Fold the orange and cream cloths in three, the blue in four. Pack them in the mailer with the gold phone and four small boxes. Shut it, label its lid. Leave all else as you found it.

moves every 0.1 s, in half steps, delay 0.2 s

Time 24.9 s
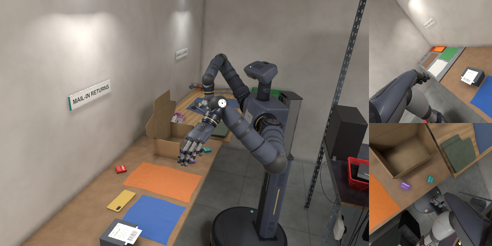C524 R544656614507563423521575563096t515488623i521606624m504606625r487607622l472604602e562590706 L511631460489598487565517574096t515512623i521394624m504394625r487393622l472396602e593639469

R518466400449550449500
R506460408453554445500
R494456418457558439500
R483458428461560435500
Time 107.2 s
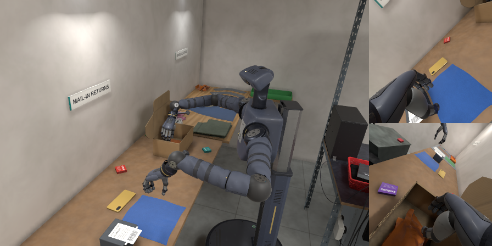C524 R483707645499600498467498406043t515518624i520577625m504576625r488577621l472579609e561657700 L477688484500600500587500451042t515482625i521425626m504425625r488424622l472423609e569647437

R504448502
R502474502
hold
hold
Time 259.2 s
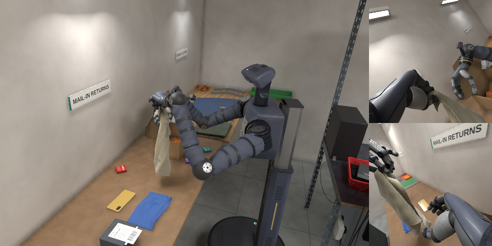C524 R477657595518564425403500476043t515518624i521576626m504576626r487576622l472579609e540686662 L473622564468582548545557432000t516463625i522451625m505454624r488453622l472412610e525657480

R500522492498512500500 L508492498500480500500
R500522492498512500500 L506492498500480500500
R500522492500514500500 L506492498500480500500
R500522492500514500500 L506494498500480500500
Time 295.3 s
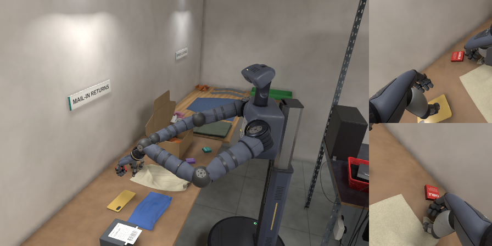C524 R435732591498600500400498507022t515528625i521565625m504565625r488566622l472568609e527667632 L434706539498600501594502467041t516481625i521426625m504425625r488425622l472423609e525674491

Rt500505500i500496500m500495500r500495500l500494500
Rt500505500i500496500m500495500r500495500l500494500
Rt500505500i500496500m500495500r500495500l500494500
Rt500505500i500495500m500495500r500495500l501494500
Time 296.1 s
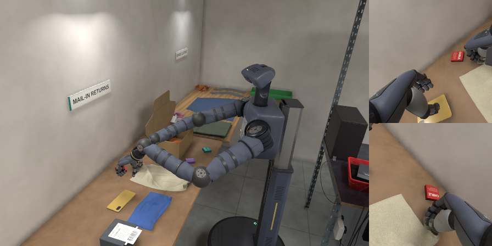C524 R435732591498600500400498507000t515539625i521555626m504553626r488554622l473553610e527667632 L434706539498600501594502467041t516481625i521426625m504425625r488425622l472423609e525674491

Rt500508499i500492498m500494499r500495500
Rt501510497m500497498
Rt503523491i499488495m501492496
Rt504535484i498483492m501489494
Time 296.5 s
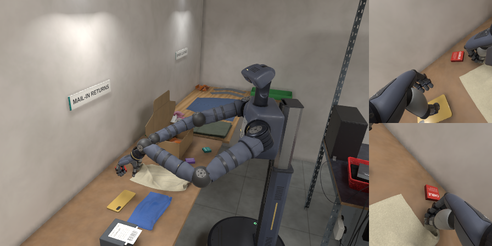C524 R435732591498600500400498507000t514541626i521550625m504550627r488547622l472549610e527667632 L434706539498600501594502467041t516481625i521426625m504425625r488425622l472423609e525674491

Rt505536483i497482492m501488494
hold
Rt506533484
Ri496481491m504488494
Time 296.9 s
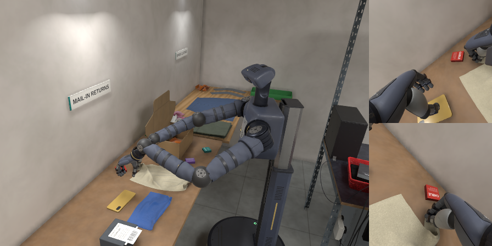C524 R435732592498600500400498507000t513546624i522550626m502550626r488547622l472549610e527667632 L434706539498600501594502467041t516481625i521426625m504425625r488425622l472423609e525674491

hold
R502496502
R504490506500504500500e496488516
R506484510500506500500 Le498494496
R508482512500506500500
R508482512500506500500
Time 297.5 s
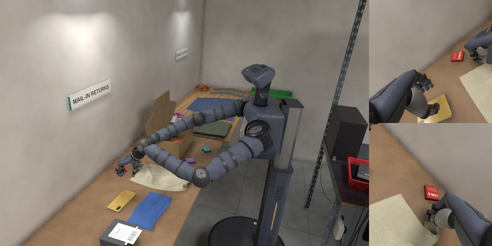C524 R435731592498600500400498509000t513547624i523549625m501550626r488546622l472549610e527666633 L434706539498600501594502467041t516481625i521426625m504425625r488425622l472423609e525675491

R508482510500506500500t505531484
R506482512500506500500
R506484512500506500500
R512484512 L500500504500502500500t500497500i500501500r500501500l500501500
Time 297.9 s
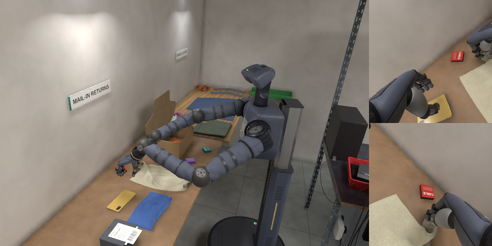C524 R437727595498600500401498514000t514549624i523549625m502549626r488546622l472549610e526663640 L434706539498600501594502467041t516481625i521426625m504425625r488425622l472423609e525674490

R526486509500502498500 L500504512500506500500t500493499i500503500m500502500
R534490511500502498500 L500508518500508500500t500498500i500501500m500501500l500502500
R536492511500502500500 L500508522500510500500m500502500r500501500
R534490513500502500500 L500508522500510500500t499502500i501500500r500501500
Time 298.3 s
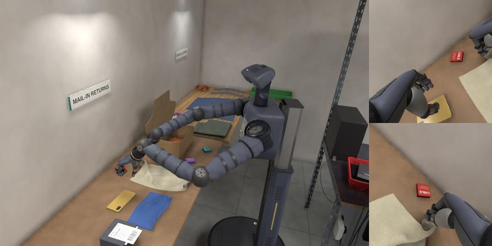C524 R441724597498600500401498516000t514549624i523549625m502549626r488546622l472549610e526662647 L434707541498600501593502464036t516477624i521428625m504426625r488426622l472424609e524674491

R536490511 L500508520500508500500i500501500r500501500
R536490511500502500500 L500508518500508500500t500498500i500501500r500502500l500502500
R536492511e507490534 L498508520500510500500t500493499i500502500m500501500
R536492513500502498500 L498508520500510500500t500498500i500501500r500502500
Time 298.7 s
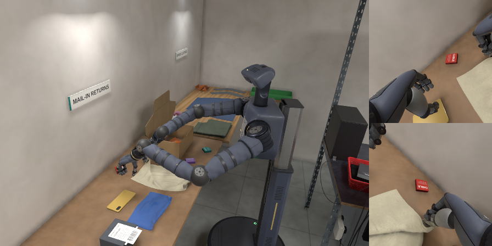C524 R448722600498600500402498518000t514549624i523549625m502549626r488546622l472549610e528662656 L434709545498600501591502458036t515478624i521428625m504427625r488427622l472425609e523675494

R536490513 L500508520500510500500t500493499i500504500m500503500
R530494513 L502512522500510500500t500503500i500501500m500501500
R520498514 L505518526500508500500m500501500
R514502518 L505522530500508500500t500504501
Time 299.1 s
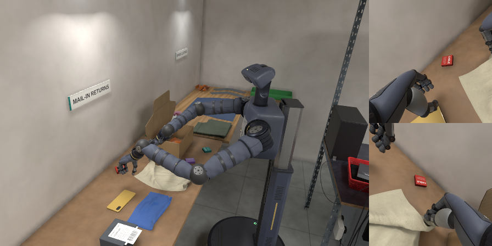C524 R456720602498600500402498519000t514549624i523549625m502549626r488546622l472549610e530660663 L433711550499600501587502451028t515473624i521431625m504429625r488429622l472427609e522675497

R512502518 L507524532500510500500i500499500
R510502518 L507524532500510500500
R512502518 L507522532500508500500
R512502520502502500500 L507522532500508500500
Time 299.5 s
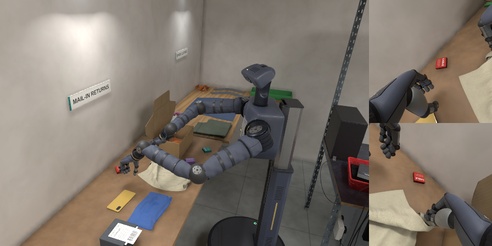C524 R459720606498600500402498519000t514549624i523549625m502549626r488546622l472549610e532660667 L435715556499600501584501445032t515477625i521430625m504430625r488429622l472427609e522677501

R512502518 L507522532500510500500
R510502518500500500500 L507522530500510500500
R510502518 L507522532500510502500
R508502514 L507518526
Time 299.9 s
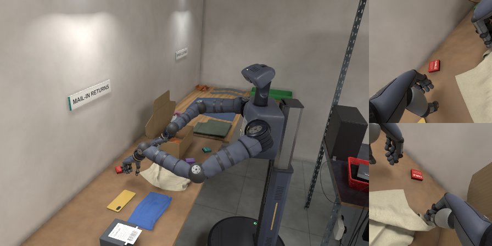C524 R462721610498600501402498520000t514549624i523549625m502549626r488546622l472549610e533661672 L436720563499600501580501440032t515477625i521430625m504430625r488429622l472427609e522679505

R506500508 L504510514500504500500
hold
hold
hold
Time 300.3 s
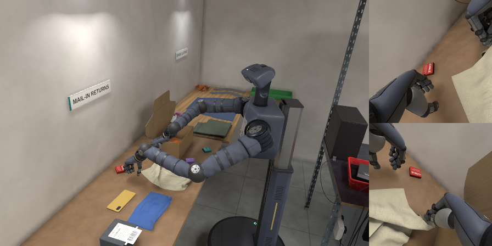C524 R463721612498600500402498519000t514549624i523549625m502549626r488546622l472549610e534661674 L437724568499600501577502436032t515477625i521430625m504430625r488429622l472427609e522680507

hold
R500500500
hold
L504500506500506500500
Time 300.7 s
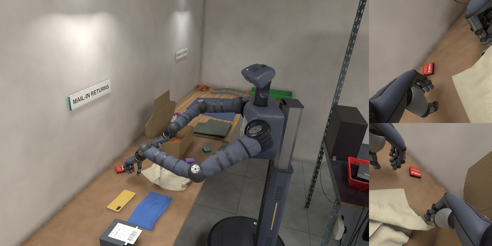C524 R463721612498600500402498519000t514549624i523549625m502549626r488546622l472549610e534661674 L437723567499600501577502436032t515477625i521430625m504430625r488429622l472427609e522680507

L512504522500520500500
L521506534500530500500i500501500l501501500
L525506538500534500500
L525506538500534500500t500499500m500501500r500501500
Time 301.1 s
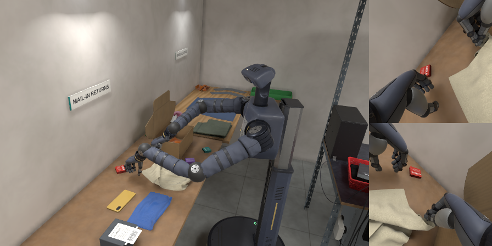C524 R463721612498600500402498519000t514549624i523549625m502549626r488546622l472549610e534661674 L439724571499600501568502427032t515477625i521430625m504430625r488429622l472427609e521680509

L523506538502534500500
L523506538502534500500l500501500
L523506538500534498500
L519508532500528500500
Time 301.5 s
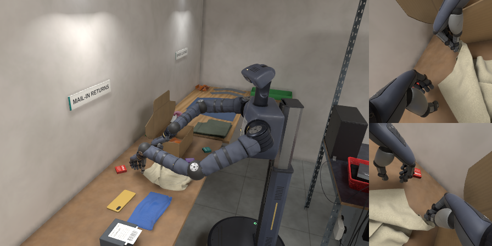C524 R463721612498600500402498519000t514549624i523549625m502549626r488546622l472549610e534661674 L444726579499600502547502412031t515476625i521431625m504430625r488430622l473428609e520680514

L510512518500514500500
L506516506
L502518502
L502518504
